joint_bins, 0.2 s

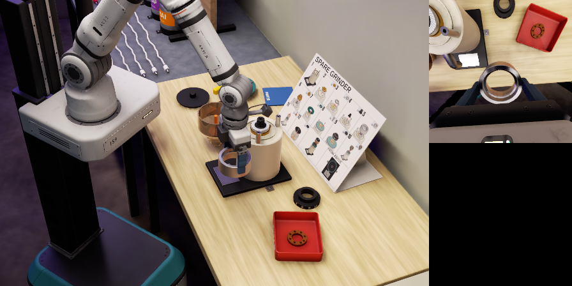R joints -8 28 117 0 34 -47, 520 66 211, 1 0 -100, 82 -57 1, 89. Torso joints 574. Base. Camera 1201 -1017 1343, -43 63 -64, 82 57 0

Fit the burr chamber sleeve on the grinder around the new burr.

112 117 125 128 143 144 184 128 128 128 128
